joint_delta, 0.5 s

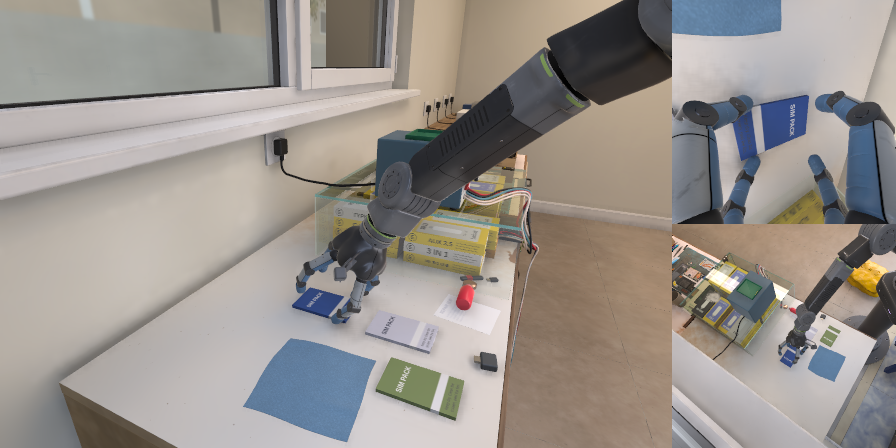R joints 7 55 24 83 5 19 -1, 667 188 36, 37 38 -85, 92 -8 37, 98, tips 0 -57 147, 57 0 147, 0 57 147, -58 2 147. Camera 87 384 424, 87 -31 -38, -33 -94 1

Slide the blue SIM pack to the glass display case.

R497536496434494531491486t500505500i491500499m500491499r508498500
